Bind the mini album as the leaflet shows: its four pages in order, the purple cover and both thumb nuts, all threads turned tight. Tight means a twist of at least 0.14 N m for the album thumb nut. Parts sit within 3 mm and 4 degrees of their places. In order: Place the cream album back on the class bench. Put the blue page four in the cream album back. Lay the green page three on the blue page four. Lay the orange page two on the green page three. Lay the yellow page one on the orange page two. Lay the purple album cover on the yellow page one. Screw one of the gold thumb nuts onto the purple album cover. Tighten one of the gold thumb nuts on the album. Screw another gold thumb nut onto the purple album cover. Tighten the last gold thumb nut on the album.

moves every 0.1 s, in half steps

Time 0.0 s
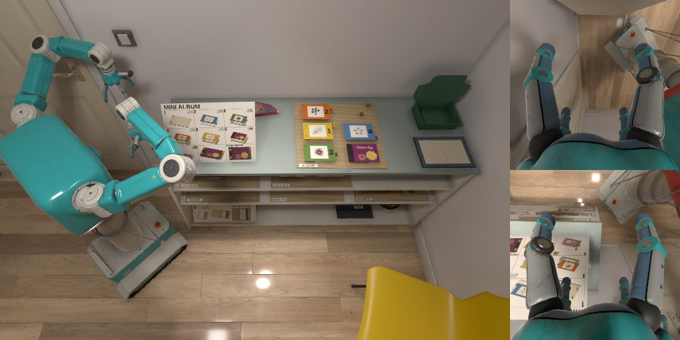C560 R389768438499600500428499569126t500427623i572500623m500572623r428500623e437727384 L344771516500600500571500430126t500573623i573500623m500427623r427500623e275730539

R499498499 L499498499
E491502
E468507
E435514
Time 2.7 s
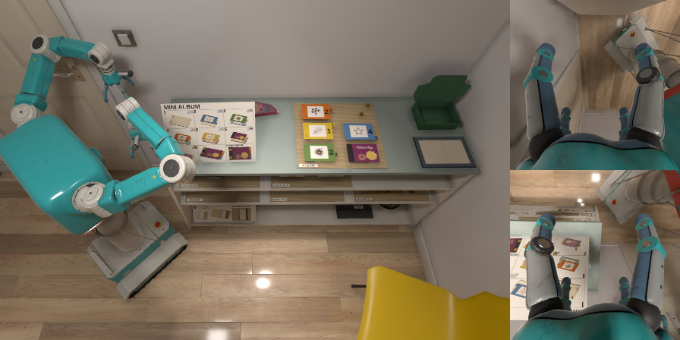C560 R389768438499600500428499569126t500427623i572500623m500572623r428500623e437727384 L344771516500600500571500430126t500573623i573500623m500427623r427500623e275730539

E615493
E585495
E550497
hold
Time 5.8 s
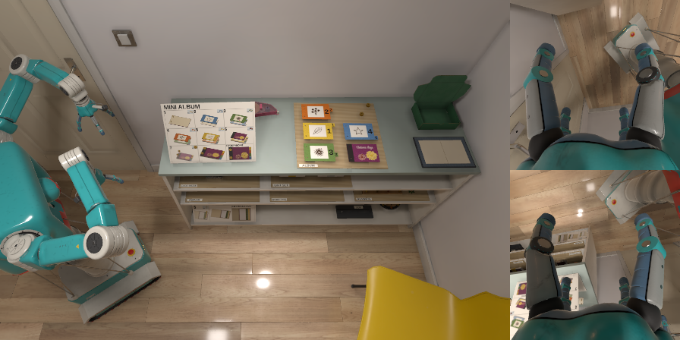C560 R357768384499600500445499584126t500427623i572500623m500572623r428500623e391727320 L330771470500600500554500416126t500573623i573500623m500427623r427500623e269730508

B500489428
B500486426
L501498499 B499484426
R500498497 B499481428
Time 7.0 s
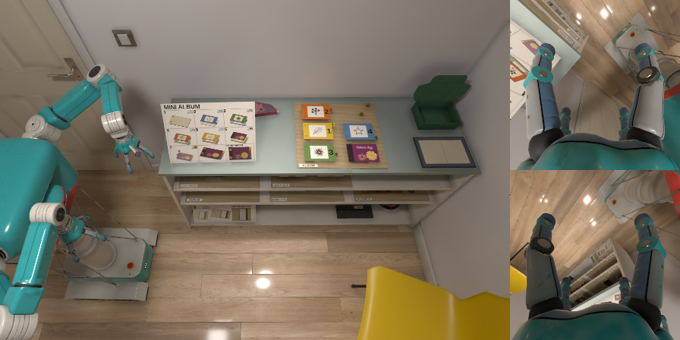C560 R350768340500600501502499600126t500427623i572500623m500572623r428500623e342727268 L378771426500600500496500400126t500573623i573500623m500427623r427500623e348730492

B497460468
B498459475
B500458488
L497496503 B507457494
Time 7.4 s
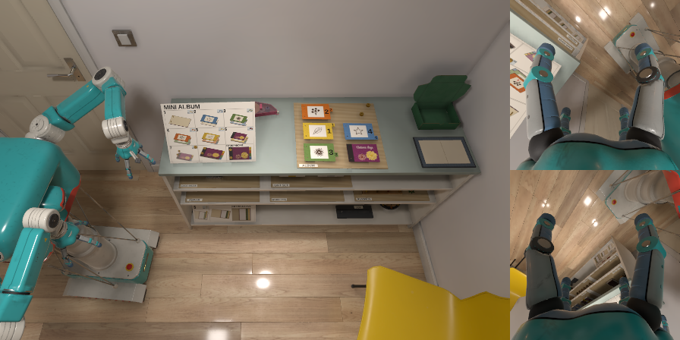C560 R348768336500600501509499600126t500427623i572500623m500572623r428500623e335727265 L380771420500600500490500400126t500573623i573500623m500427623r427500623e355730488

B520457500
B535457518
R512502503 L509504504 B546458522
B555459523
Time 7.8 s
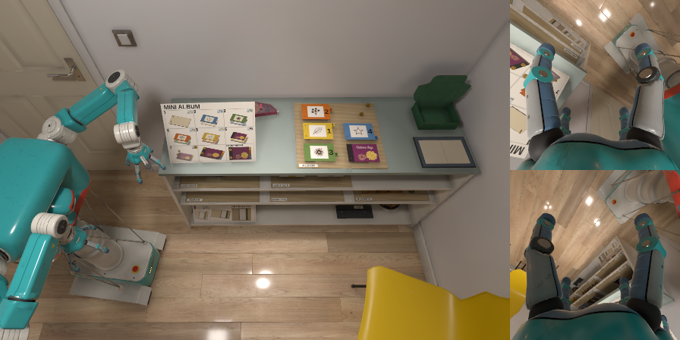C560 R359768332500600501512499599126t500427623i572500623m500572623r428500623e343727261 L394771415500600500486500401126t500573623i573500623m500427623r427500623e371730483

L496496499 B562460523
B566461523
B566463524
R500498502 B563463524
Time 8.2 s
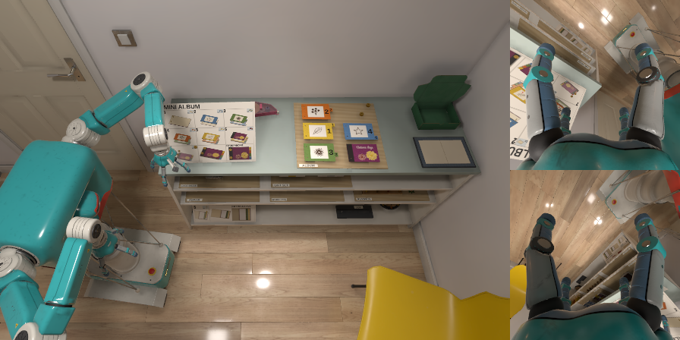C560 R384768328500600501513499599126t500427623i572500623m500572623r428500623e368727258 L419771411500600500486500401126t500573623i573500623m500427623r427500623e397730480

B558464524
B549465524
B537465524
B525466524
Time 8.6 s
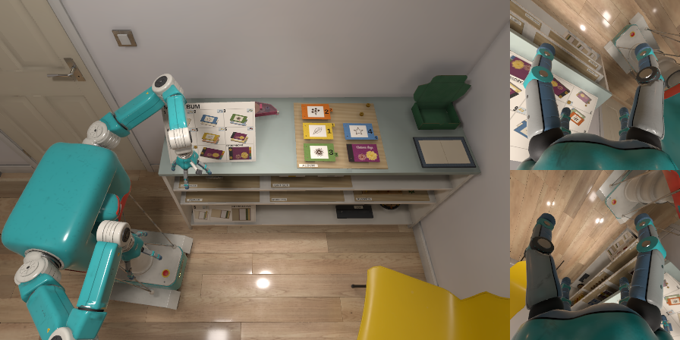C560 R403768326499600501513499599126t500427623i572500623m500572623r428500623e387727256 L438772409500600500486500401126t500573623i573500623m500427623r427500623e415730477

hold
hold
hold
hold
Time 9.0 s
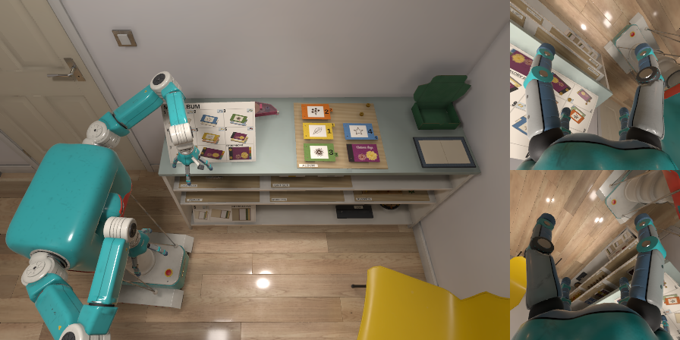C560 R406768329500600501508499600126t500427623i572500623m500572623r428500623e394727257 L438771413500600500490500400126t500573623i573500623m500427623r427500623e413730480

L501498496
hold
hold
hold
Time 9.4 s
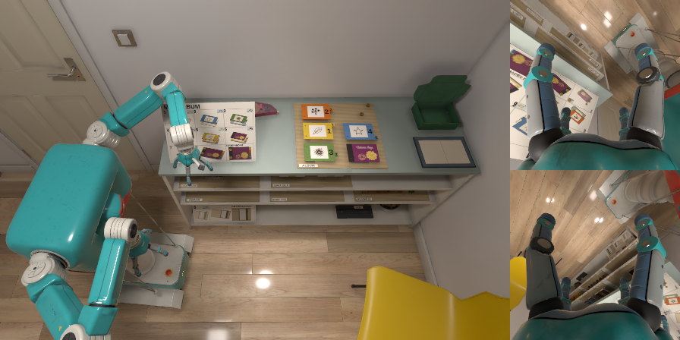C560 R406768328500600501508499600126t500427623i572500623m500572623r428500623e394727257 L438771413500600500490500400126t500573623i573500623m500427623r427500623e413730480

hold
hold
L495494509500492500500t500498501i496500501m500504501r504500501 B500500500
L492490521500480500500t500490503i485500504m500515504r515500504
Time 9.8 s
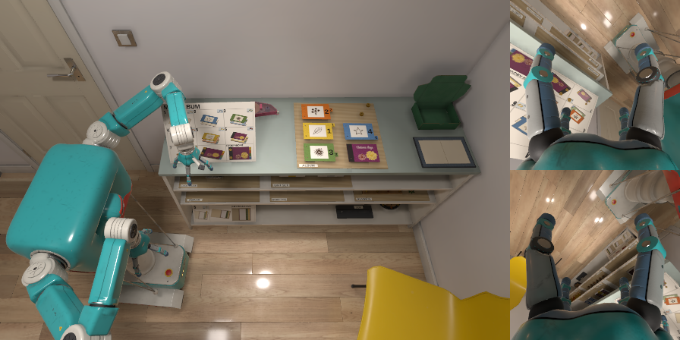C560 R406768328500600501508499600126t500427623i572500623m500572623r428500623e393727257 L438771413500600500491500400126t500573623i573500623m500427623r427500623e412729481

L484482537500466500500t500495500i495500500m500505500r505500500
L485476556500450500500i498500499m500502499r502500499
R501498502 L483472574500432500500t500500498i501500498m500499498r499500498
L473466586500418500500t500498499i499500499m500501499r501500499
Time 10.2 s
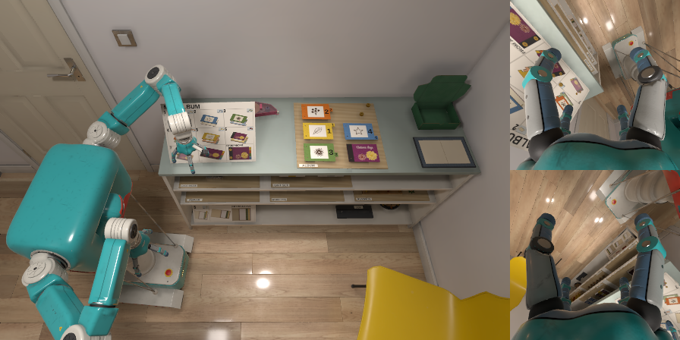C560 R407768328499600501508499600126t500427623i572500623m500572623r428500623e394727257 L435767425500600500529500404118t500567624i565500624m500435624r435500624e404727490

L469462593500412500500t500497499i497500499m500503499r503500499
R498498499 L474462597502408501500t500495500i496500500m500504500r504500500
L476468597502406501500t500495500i496500500m500504500r504500500
L472470596502406501500i496500500m500504500r504500500e419494547
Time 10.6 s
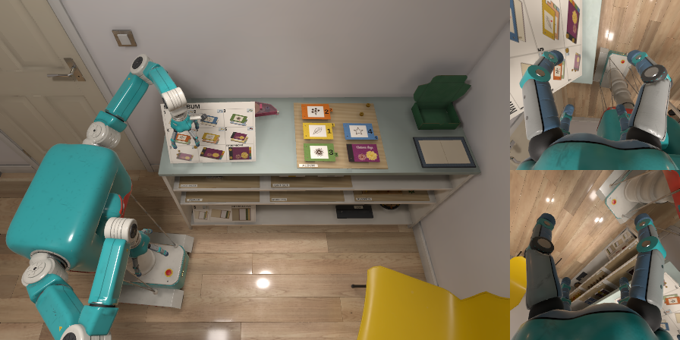C560 R406768328500600501508499600126t500427623i572500623m500572623r428500623e394727257 L431761443500600500578500437111t500563623i562500623m500438623r438500623e389726503

L468474597500406500500t500497500i496500500m500504500r504500500
L470478596500406500500t500498500i496500500m500504500r504500500
L473484594502406501500t500498500i496500500m500504500r504500500
L473488592502406501500t500496500i496500500m500504500r504500500
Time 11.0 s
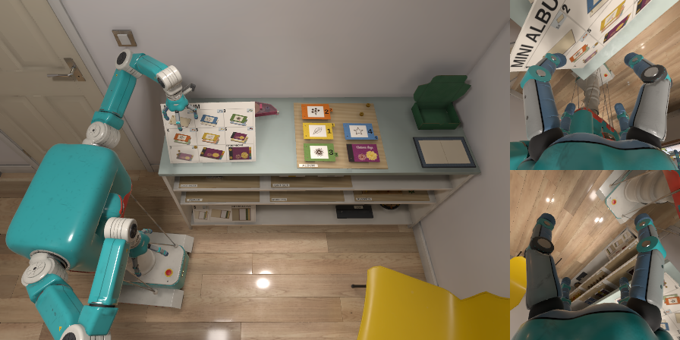C560 R406768328500600501508499600126t500427623i572500623m500572623r428500623e394727257 L424756466500600500599500512102t500558623i557500623m500443623r443500623e372727511

L471490594502406501500i496500500m500504500r504500500
L473490594502406501500t500493500i496500500m500504500r504500500
L476494595500406500500t500497500i496500500m500504500r504500500
L478500596500406500500t500494500i495500500m500505500r505500500
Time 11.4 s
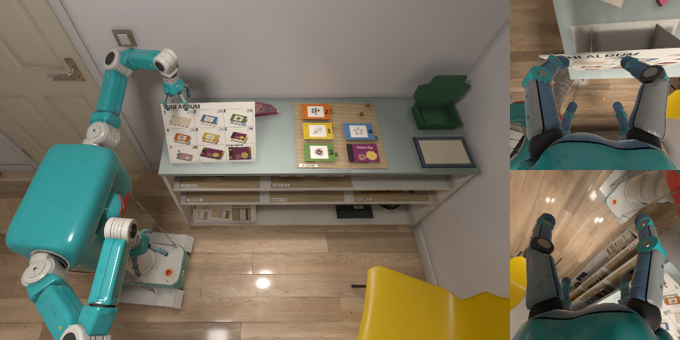C560 R406768328500600501508499600126t500427623i572500623m500572623r428500623e394727257 L419754487500600500567500574091t500552623i553500623m500447623r447500623e358730515

L480508596502406501500t500493500i495500500m500505500r505500500
L482514599502406501500t500494500i495500500m500505500r505500500
L486520598502408501500t500494500i495500500m500505500r505500500e468512504
L489528596502410501500i495500500m500505500r505500500e474512503
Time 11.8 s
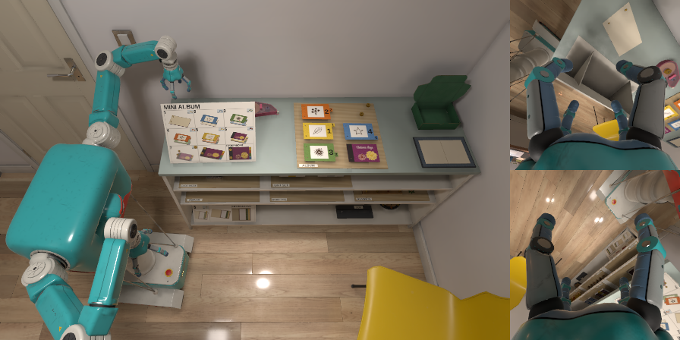C560 R406768328500600501508499600126t500427623i572500623m500572623r428500623e394727257 L416757506500600499511501599081t500546623i548500623m500452623r452500623e348732516

L491538587502414501500t500494500i495500500m500505500r505500500e477510502
L493550581502416501500i495500500m500505500r505500500
L495562571502420499500t500495500i495500500m500505500r505500500
L495574565502424499500t500495500i495500500m500505500r505500500
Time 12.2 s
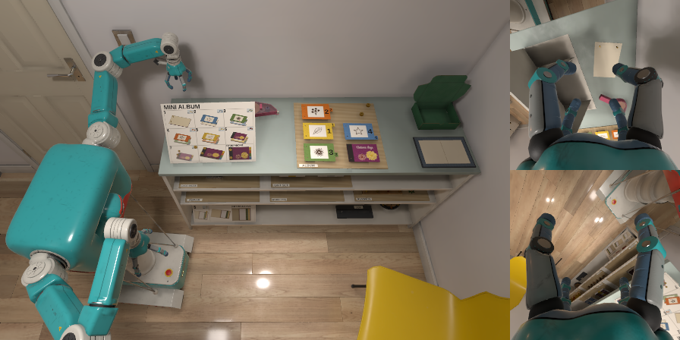C560 R406768328500600501508499600126t500427623i572500623m500572623r428500623e394727257 L414769526500600500442500582068t500540623i542500623m500458623r458500623e345733516

L498582555502430499500t500495500i495500500m500505500r505500500
L500584548500436500500t500495500i495500500m500505500r505500500
L500584539500444500500t500495500i495500500m500505500r505500500
L499582533502452499500i495500500m500505500r505500500
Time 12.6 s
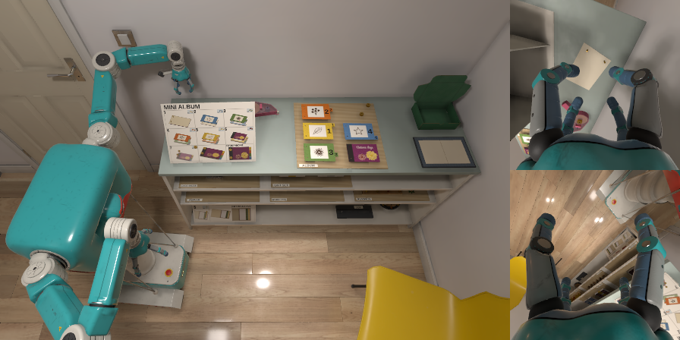C560 R406768328500600501508499600126t500427623i572500623m500572623r428500623e394727257 L414788537499600499410500545057t500534623i537500623m500463623r463500623e345733516

L499578527502464499500t500497499i496500499m500504499r504500499
L500576523501474498500t500490497i486500496m500514496r514500496
L502572517500480500500t500499500i498500500m500502500r502500500
L501566513500484500500t500495499i493500498m500507498r507500498
